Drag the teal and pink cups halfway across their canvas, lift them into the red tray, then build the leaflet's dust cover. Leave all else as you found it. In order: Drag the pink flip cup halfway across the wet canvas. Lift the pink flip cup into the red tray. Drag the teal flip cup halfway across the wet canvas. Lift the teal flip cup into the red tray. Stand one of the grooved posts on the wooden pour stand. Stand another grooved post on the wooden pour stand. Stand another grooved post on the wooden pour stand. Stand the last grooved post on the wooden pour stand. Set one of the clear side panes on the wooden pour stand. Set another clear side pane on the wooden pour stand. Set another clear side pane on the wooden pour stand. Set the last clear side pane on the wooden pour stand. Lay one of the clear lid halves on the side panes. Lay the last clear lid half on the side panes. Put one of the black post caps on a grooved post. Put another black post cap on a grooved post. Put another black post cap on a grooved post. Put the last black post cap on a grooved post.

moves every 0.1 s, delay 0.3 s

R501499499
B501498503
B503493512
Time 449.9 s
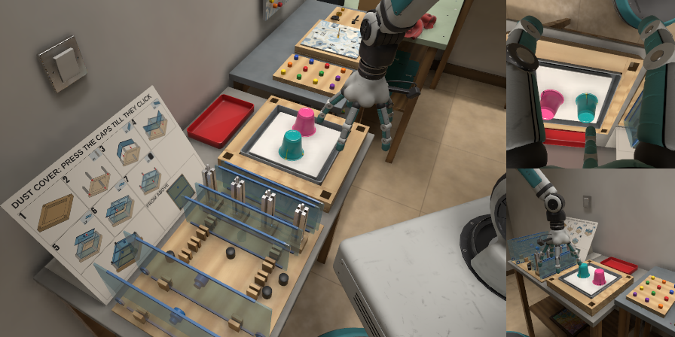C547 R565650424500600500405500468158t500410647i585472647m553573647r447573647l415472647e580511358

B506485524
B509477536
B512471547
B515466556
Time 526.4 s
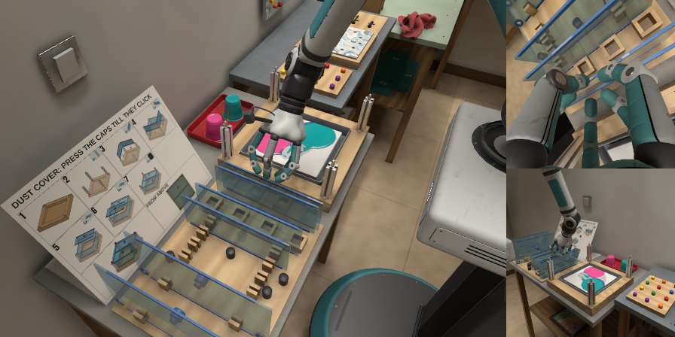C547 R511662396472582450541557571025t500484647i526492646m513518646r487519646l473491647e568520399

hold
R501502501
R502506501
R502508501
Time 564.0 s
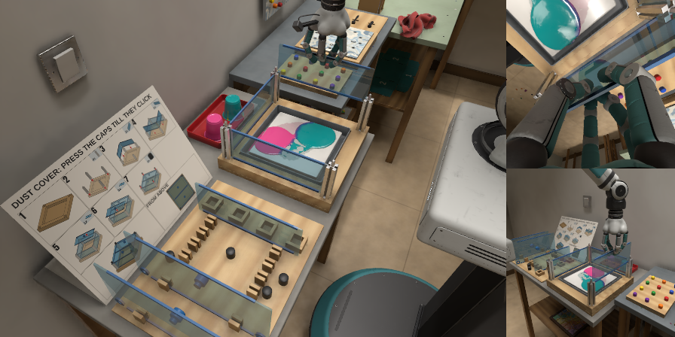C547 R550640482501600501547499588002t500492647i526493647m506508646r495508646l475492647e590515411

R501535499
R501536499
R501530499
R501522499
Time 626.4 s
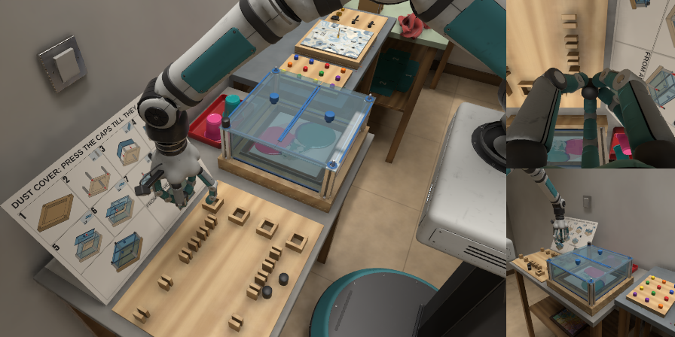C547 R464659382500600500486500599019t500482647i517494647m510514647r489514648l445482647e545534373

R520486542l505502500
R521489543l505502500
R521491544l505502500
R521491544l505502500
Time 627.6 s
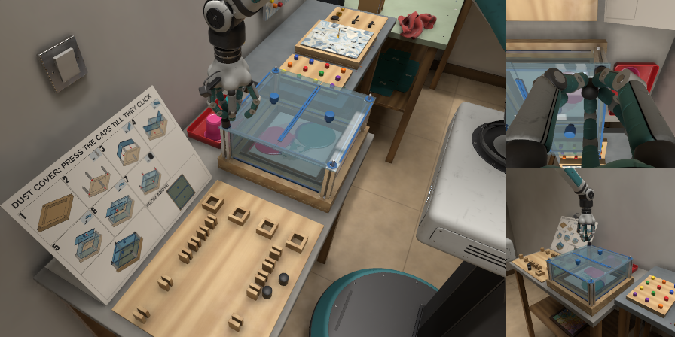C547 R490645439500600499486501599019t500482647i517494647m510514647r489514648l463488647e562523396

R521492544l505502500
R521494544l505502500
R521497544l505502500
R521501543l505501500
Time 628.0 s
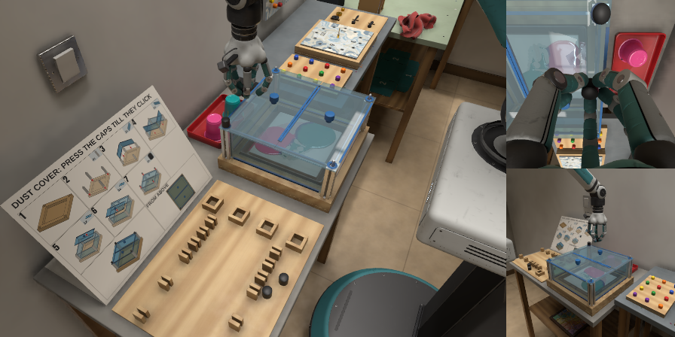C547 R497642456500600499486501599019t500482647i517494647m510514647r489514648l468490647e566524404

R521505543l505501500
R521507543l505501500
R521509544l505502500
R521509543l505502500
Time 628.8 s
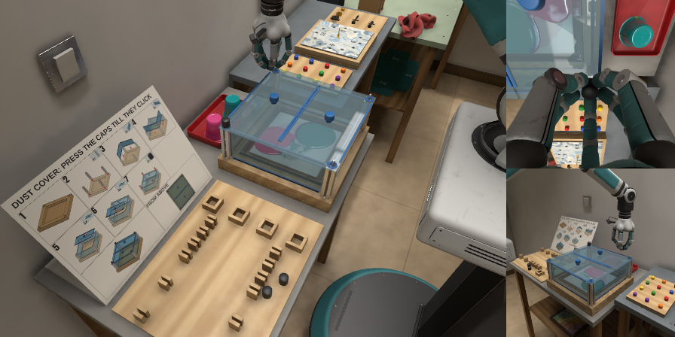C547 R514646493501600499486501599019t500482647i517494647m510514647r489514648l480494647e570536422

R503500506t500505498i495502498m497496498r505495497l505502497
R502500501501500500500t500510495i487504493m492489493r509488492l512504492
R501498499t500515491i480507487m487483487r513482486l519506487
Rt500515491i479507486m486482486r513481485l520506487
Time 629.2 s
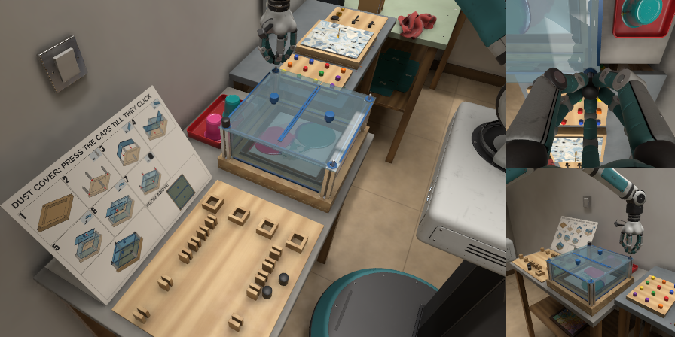C547 R518648500501600499486501599019t500482647i517495647m510514647r490514647l484495648e571540426

Rt500514492i480507487m487483487r513481486
Rr513482487
R500500498t500509495i487506492m491488492r509487491l513504492
hold
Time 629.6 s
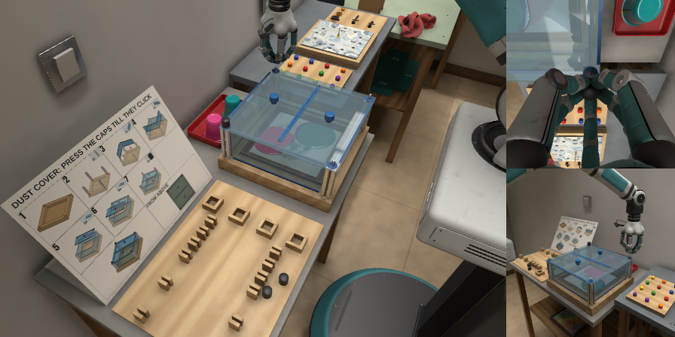C547 R518648500501600500486500599015t500484646i515494646m509512646r491513646l485495646e572539426

hold
Rt500510495
hold
hold
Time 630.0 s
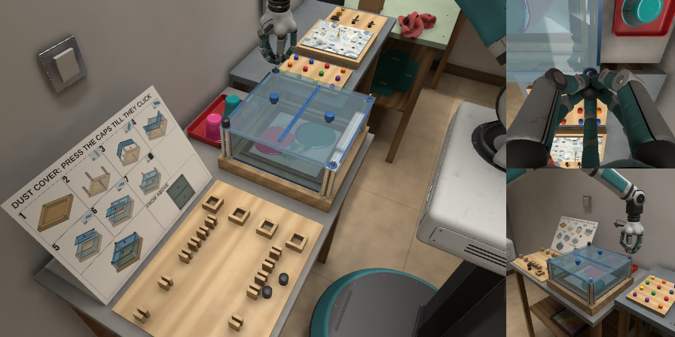C547 R517648500501600500486500599016t500484646i515495646m509512646r490513647l485495646e571539426

R501500499
R501502499
R500503498
R500504499
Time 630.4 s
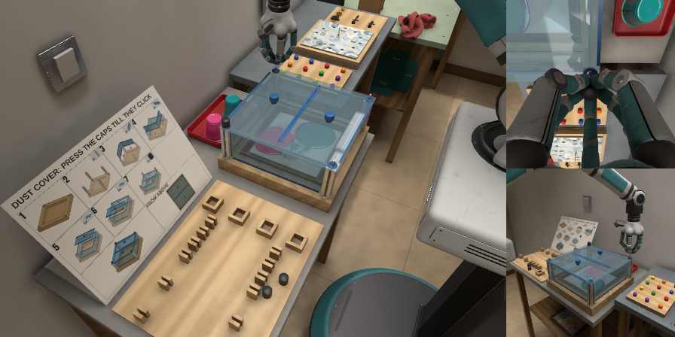C547 R518648500501600500486500599016t500484646i515495646m509512646r490513647l485495646e571539426

R500504499
R501504499
R501504499i487507492r509486491
R501504499
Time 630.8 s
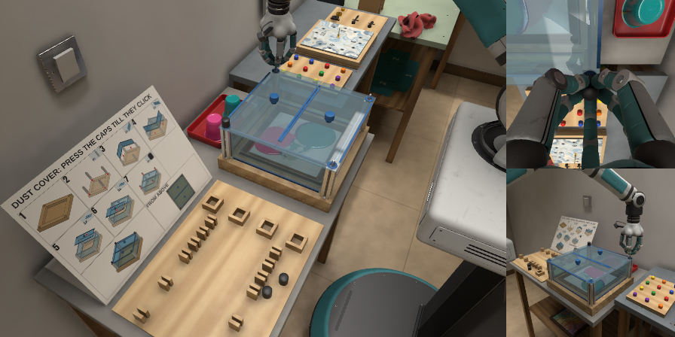C547 R517650500501600500486500599016t500484646i515495646m509512646r490513647l485495646e571540427

R501504499
R501504499
R501504499
hold
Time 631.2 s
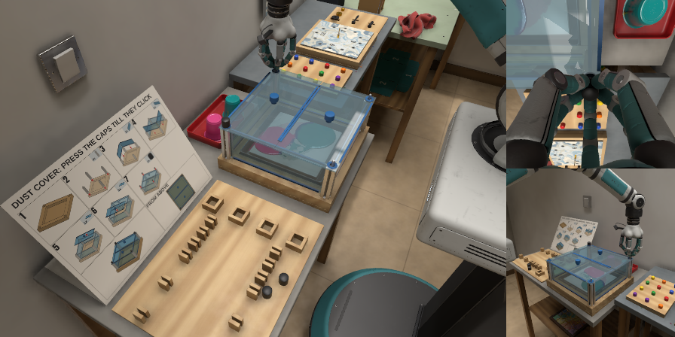C547 R517653500501600500486500599016t500484646i515495646m509512646r490513647l485495646e571541427

hold
hold
R501499499
R501501499
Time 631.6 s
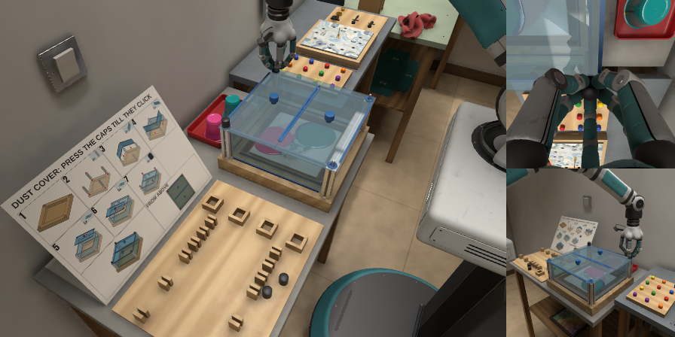C547 R517654500501600500486500599016t500484646i515495646m509512646r490513647l485495646e570542427

R501504500
R500505499
R500504499
R501505499i486508491m491487490r511486490l514505492
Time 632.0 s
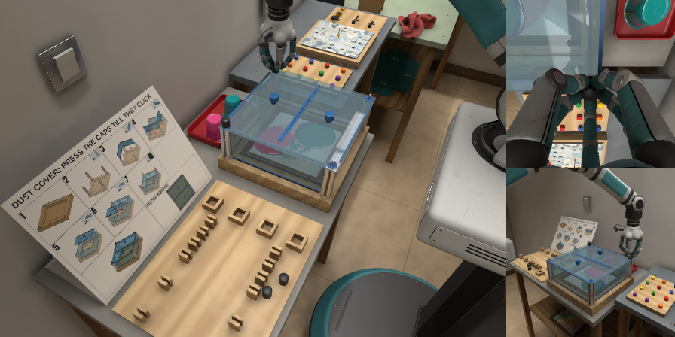C547 R517655500501600500486500599016t500484646i515495646m509512646r490513647l485495646e570542427

R501508499t500512494i484508490m490485489r512484489l516505491
R501510499t500513493i483509489m489483488r513483488l517506490
R501511498t500514492i482509488m488483487r513482486l518506488
R501513498i481506488m488484488l520506488
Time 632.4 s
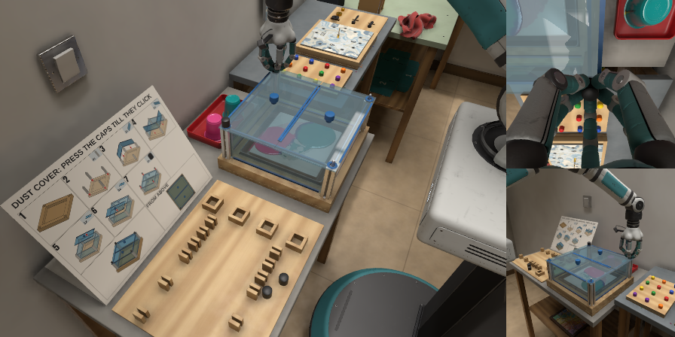C547 R517655500500600501486499599015t500484646i515495646m509512646r490512646l485495646e570543428

R501515498t500514492
R501517498499500500500
R502519498
R502521498
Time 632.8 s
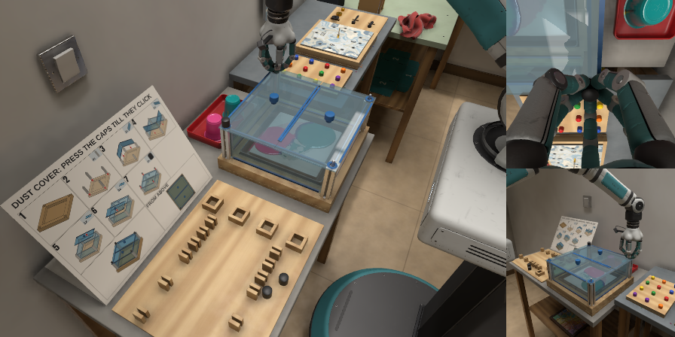C547 R517656500500600501486499599015t500484646i514494645m508512645r491512646l485495645e570544428

R499500501500500500500
R499500501
hold
hold
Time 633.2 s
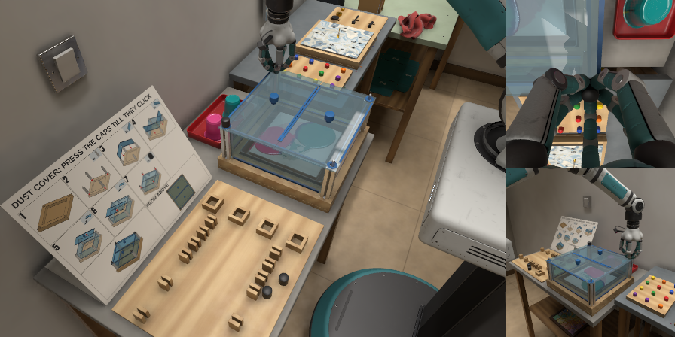C547 R517655500500600501486499599015t500484646i514494645m509512646r490512646l485495646e570544428

hold
hold
Rt500509495i488505493m493490493r508489493l512504493
R501501500t500502499i498501499m499498499r502498499l502501499
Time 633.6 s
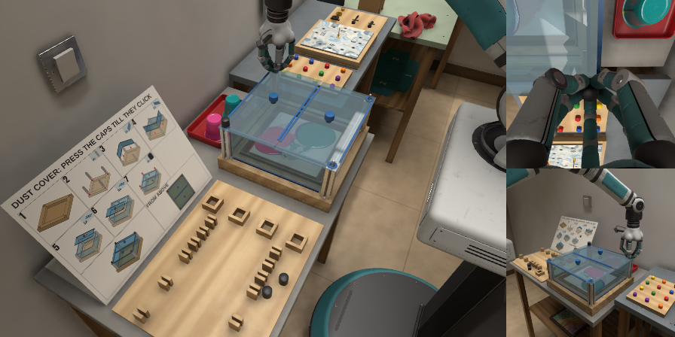C547 R517655500500600501486499599015t500484646i514494645m508512645r490512646l485495646e570544428

Rt500499500i501500500m500501500r500501500l499500500
R501499499
R501493499m500501500r500501500
R501484499t500499500i501500500m501501500l500500499
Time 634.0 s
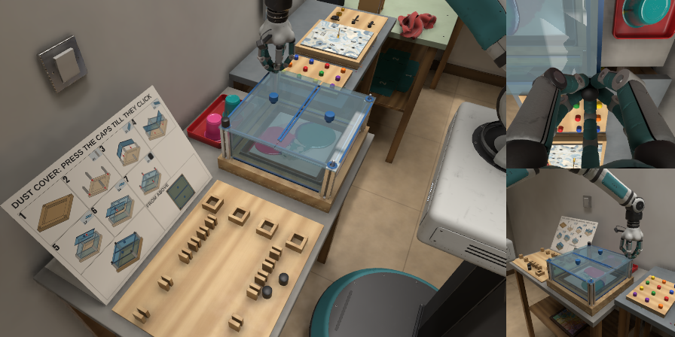C547 R517655500500600501486499599018t500482646i515494646m509513646r490513646l484494646e570543428

R501474494500501500500t500496499i504499499m502503499r498503499l497499499
R502469485500502500500l497499499
R502474472500503500500t500498500i503499500m503503500r498503500
R501480462500504500500t500499501i503500501m502503501l498499501
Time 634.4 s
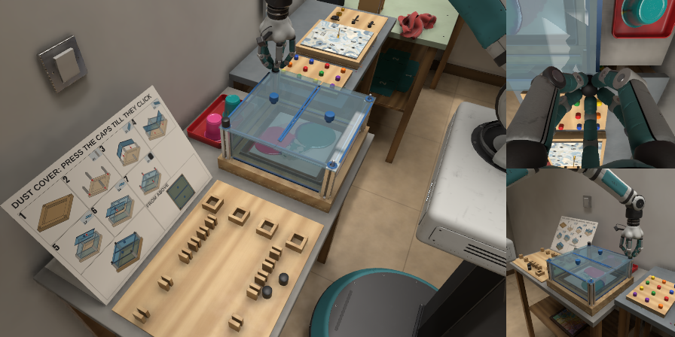C547 R517650500500600501487499599021t500480646i517493646m510514646r489515646l482494646e571540426

R501487453500505500500m502502501r499502501
R501491447500506500500i502500501l499500501
R501495444499506500500
R502497444499506500500
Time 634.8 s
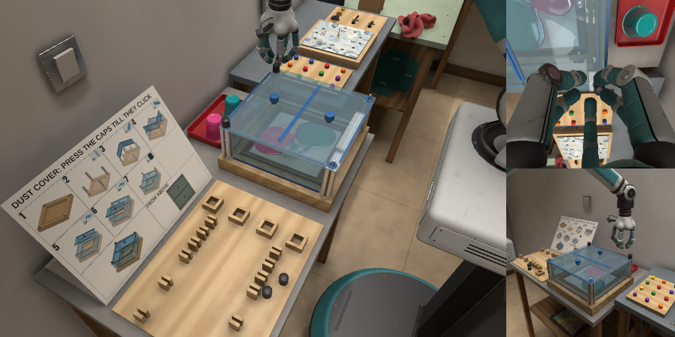C547 R517641485500600501492499600028t500477647i521493646m513518646r487517646l479493646e574527416

R502500445499507500500
R502504445499506500500
R501508446499506500500
R501511446500506500500
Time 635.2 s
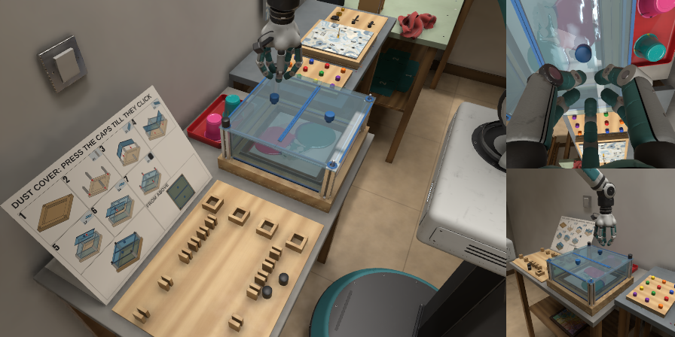C547 R517640458500600501503499600029t500477647i521493646m513518646r487518646l478493647e577517403

R502513446500506500500
R502513446499506500500
R502513447499506500500
R502513447499506500500
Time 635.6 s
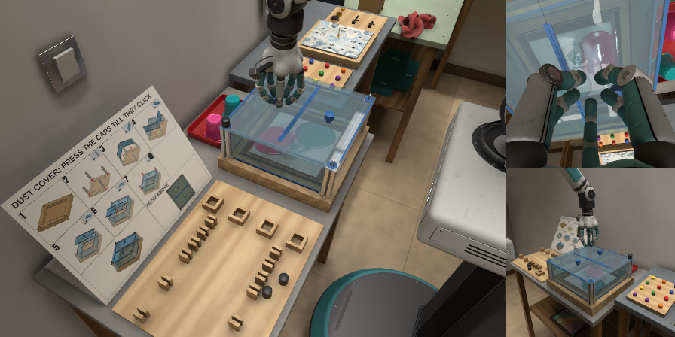C547 R518646435500600501512499599029t500477647i521493646m513518646r487518646l478493647e577512393

R502513447499506501500
R502513447499507501500
R502513447499507500500
R502513447499506500500
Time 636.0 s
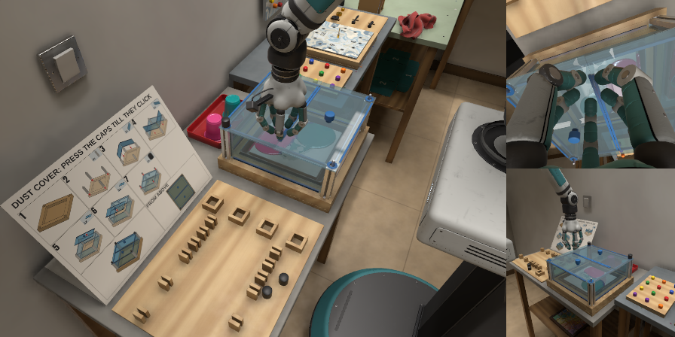C547 R518651412500600501521499598029t500477647i521493646m513518646r487518646l478493647e576510385

R502514447500506500500
R502515448500506500500
R502518449499506501500
R502522451499505501500
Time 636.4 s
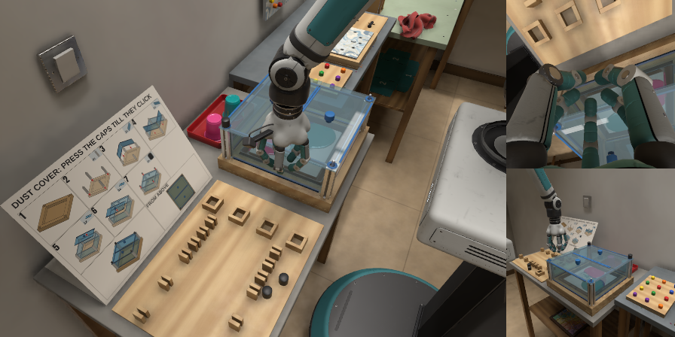C547 R518658389500600501530498595029t500477647i521493646m513518646r487518646l478493647e573509377

R502525452499505500500
R502527453499506500500
R502528453499506501500
R502527454499505501500
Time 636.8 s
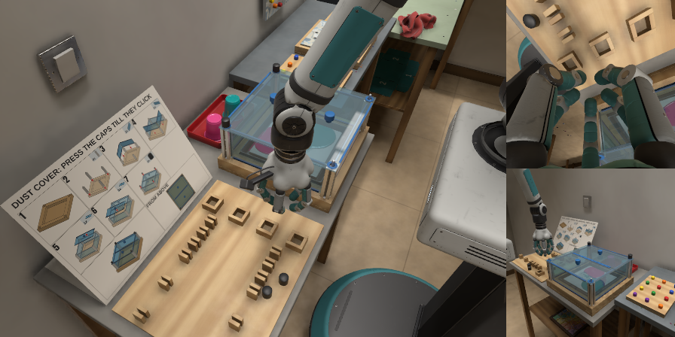C547 R519668368500600501538499593029t500477647i521493646m513518646r487518646l478493647e566513368

R502524458499505500500
R502521465499504500500
R501515475499503501500
R501509485
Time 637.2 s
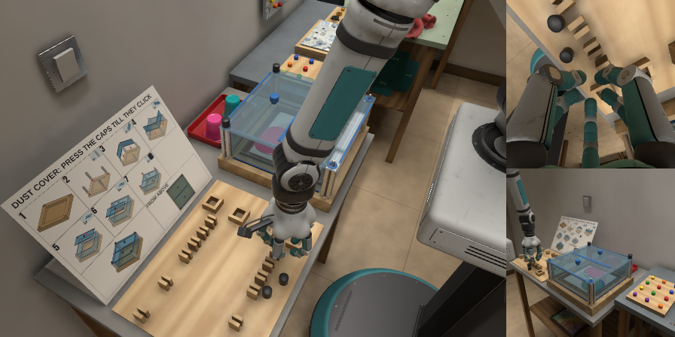C547 R519678351500600501544499590029t500477647i521493646m513518646r487518646l478493647e557521356

R502503493
hold
hold
hold
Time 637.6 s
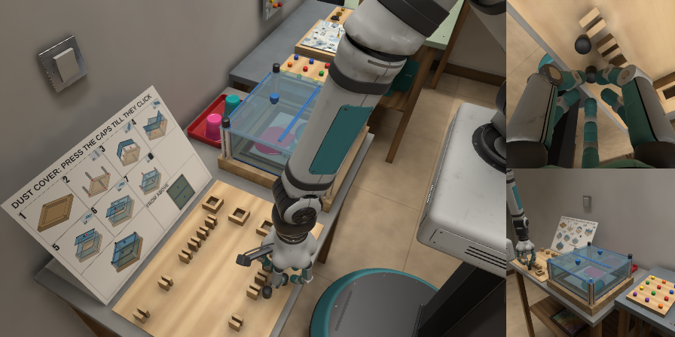C547 R519683343500600500547500588029t500477647i521493646m513518646r487518646l478493647e554524351

hold
hold
R501499501
R501499502
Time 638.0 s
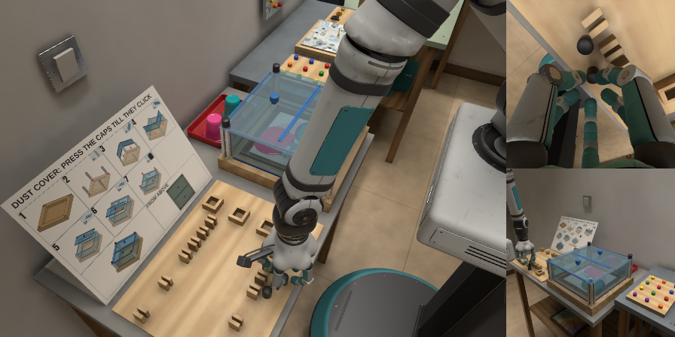C547 R519683343500600500547500588029t500477647i521493646m513518646r487518646l478493647e554524351

hold
hold
hold
Rt500498500i504499500m501502501r499501500l499499500
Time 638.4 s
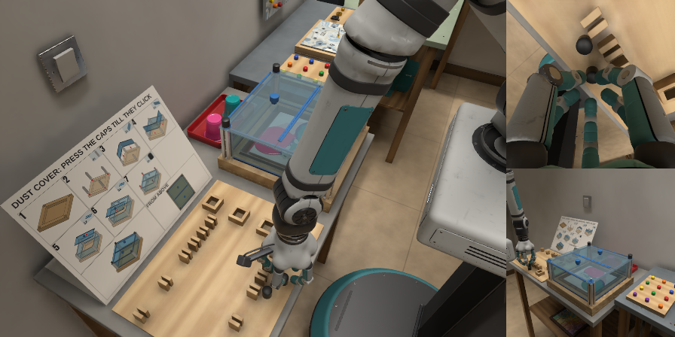C547 R519683343500600500547500588029t500477647i521493646m513518646r487518646l478493647e554524351

Ri509498503
Ri509498503
Ri509497503l499500500
Ri509497502
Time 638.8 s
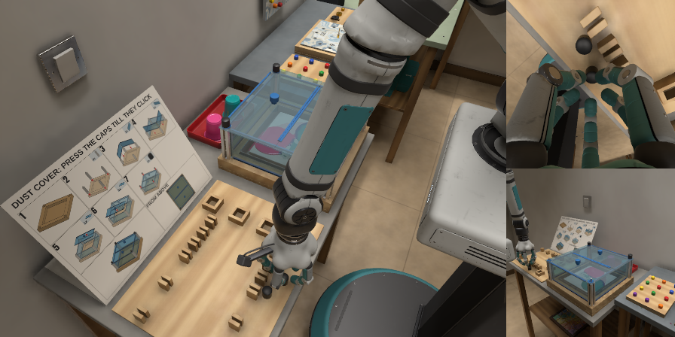C547 R519683343500600500547500588031t500476647i525492647m514519647r486519646l478492647e554524351

Ri509497502
Ri509497502
Ri509497501
Ri509497501
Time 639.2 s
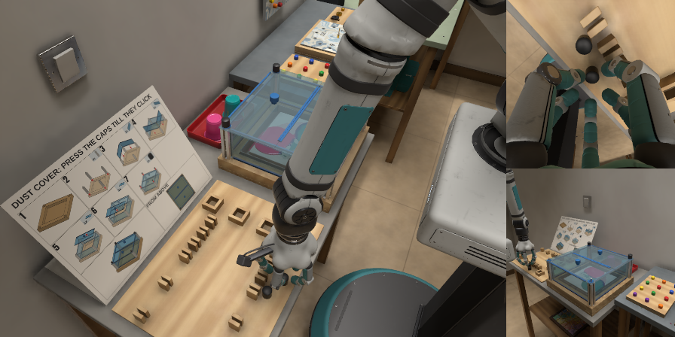C547 R519683343500600500547500588032t500476647i536488650m514520647r486519646l477492647e554524351

Ri509497501
Ri509497501
Ri509497500
Ri509497500
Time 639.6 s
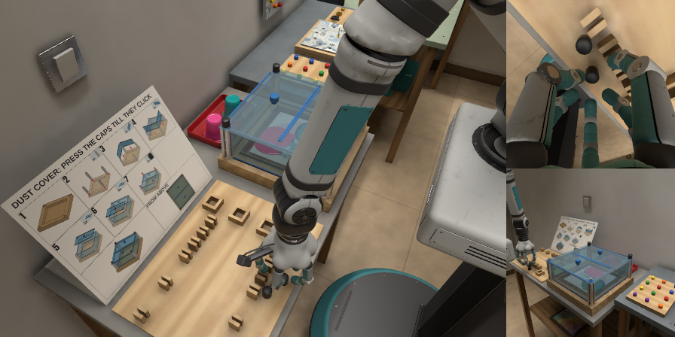C547 R519683343500600500547500588032t500475647i548484652m514520647r486519646l477492647e554524351

Ri509497500
Ri509497499
Ri509497499
Ri509497499
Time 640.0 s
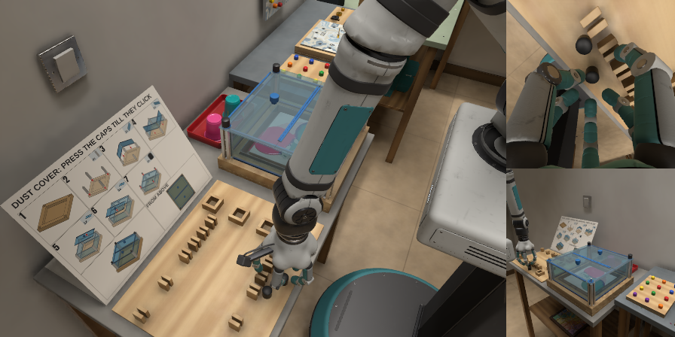C547 R519683343500600500547500588032t500475647i558481652m514520647r486519646l477492647e554524351

Ri509497498
Ri508497498
R501502501i507498498
R501505501500501500500i507498498
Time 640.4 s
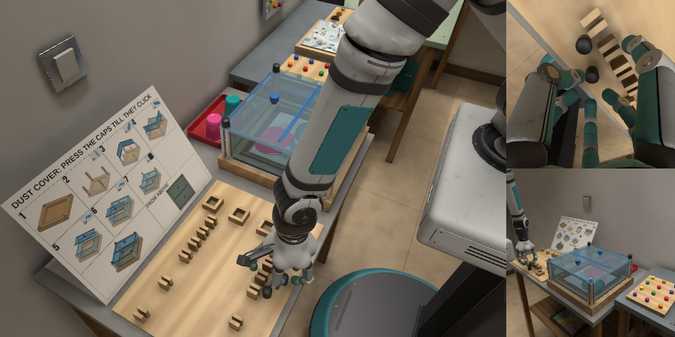C547 R519683343500600500547500588032t500475647i569478651m514520647r486519646l477492647e554524351

R501508501i507498498
R502510500i506498498
R502510500i505498498
R501509500
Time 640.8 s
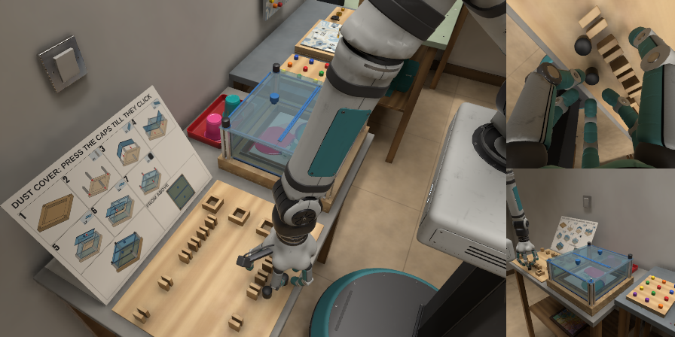C547 R519685344500600500548500588032t500475647i577475649m514520647r486519646l477492647e553526351

R501508501
R501508501
R501506501
R501504500
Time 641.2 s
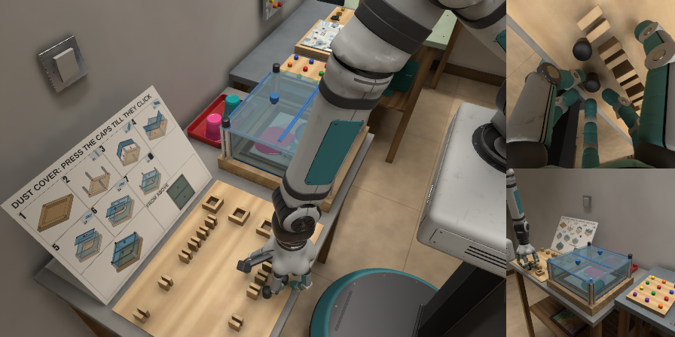C547 R519689344500600500548500588032t500475647i582473647m514520647r486519646l477492647e550529350

R501501500500500500500
hold
hold
Rt500505501m498497500r502497500l504501500
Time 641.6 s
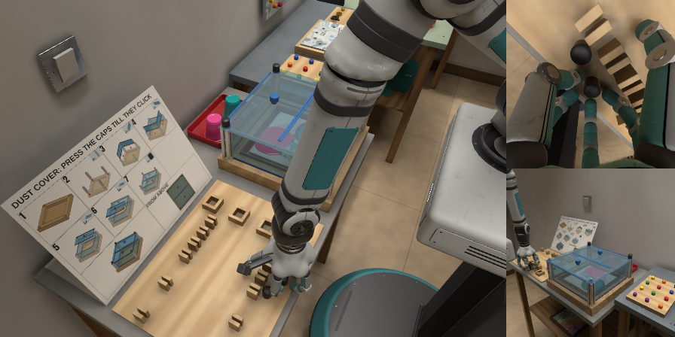C547 R519692344500600500548500588032t500475647i582473647m514520647r486519646l477492647e548531350

hold
Rt500507500m498497500r502497500l504501500
Rt500505499m498497500r502497500l504501500
Rm498496500r502497500l504502500
